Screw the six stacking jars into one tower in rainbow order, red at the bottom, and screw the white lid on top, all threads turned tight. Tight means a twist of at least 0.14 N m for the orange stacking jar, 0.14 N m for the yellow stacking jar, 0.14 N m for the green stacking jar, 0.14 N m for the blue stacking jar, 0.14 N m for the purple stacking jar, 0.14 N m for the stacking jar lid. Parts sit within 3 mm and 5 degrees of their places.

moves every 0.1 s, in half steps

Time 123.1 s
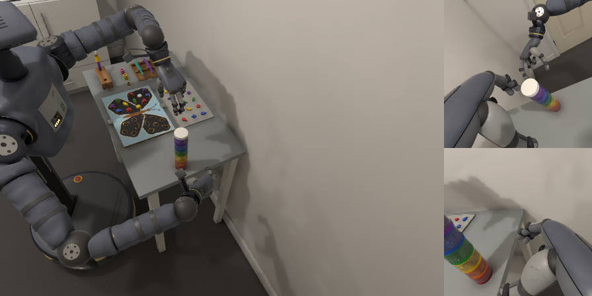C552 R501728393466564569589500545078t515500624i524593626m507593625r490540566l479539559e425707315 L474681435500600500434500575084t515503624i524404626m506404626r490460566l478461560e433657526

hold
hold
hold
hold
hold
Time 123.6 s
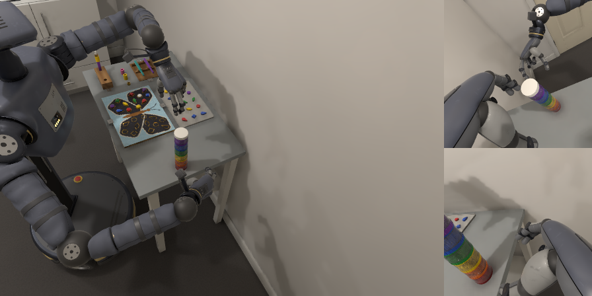C552 R501728393466564569589500545078t515500624i524593626m507593625r490540566l479539559e425707315 L474681435500600500434500575084t515503624i524404626m506404626r490460566l478461560e433657526

done
